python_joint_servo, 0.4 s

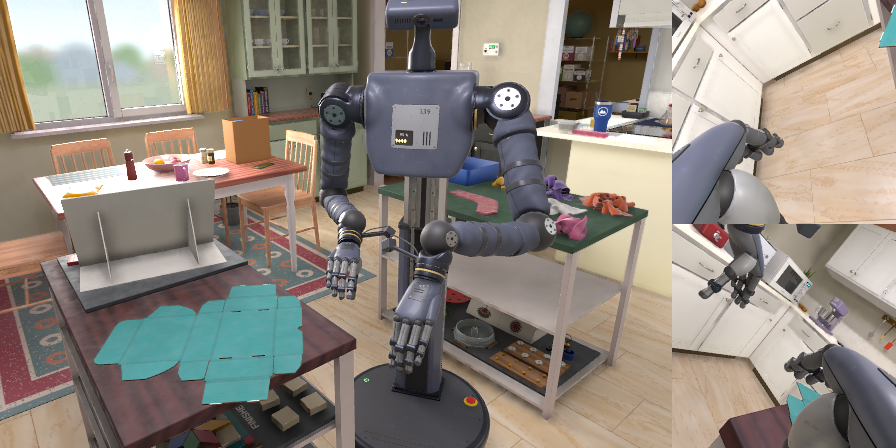R joints -22 13 -27 123 -30 -36 34, 419 -89 907, 49 9 -87, 85 16 50, 96, tips 15 -12 123, 21 106 124, 4 106 125, -13 107 122, -28 104 102. L joints 33 18 -41 89 17 -71 29, 599 90 913, 0 0 -100, -98 21 0, 96, tips 15 12 123, 21 -106 124, 4 -106 125, -13 -107 122, -28 -104 102. Torso joints 811. Base. Camera 1402 241 1468, -88 -32 -34, -34 94 -2
right.servo_j([-0.380, 0.231, -0.466, 2.142, -0.519, -0.624, 0.590])
right.gripper.move(0.096)
right.move_thumb(0.015, -0.012, 0.123)
right.move_index(0.021, 0.106, 0.124)
right.move_middle(0.004, 0.106, 0.125)
right.move_ring(-0.013, 0.107, 0.122)
right.move_little(-0.028, 0.104, 0.102)
left.servo_j([0.580, 0.309, -0.719, 1.554, 0.300, -1.231, 0.500])
left.gripper.move(0.096)
left.move_thumb(0.015, 0.012, 0.123)
left.move_index(0.021, -0.106, 0.124)
left.move_middle(0.004, -0.106, 0.125)
left.move_ring(-0.013, -0.107, 0.122)
left.move_little(-0.028, -0.104, 0.102)
torso.move(0.811)
base.move(0.000, 0.000, 0.000)

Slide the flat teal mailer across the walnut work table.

right.servo_j([-0.381, 0.230, -0.467, 2.143, -0.522, -0.625, 0.589])
left.servo_j([0.579, 0.311, -0.718, 1.558, 0.299, -1.231, 0.501])
base.move(-0.014, 0.002, -0.250)
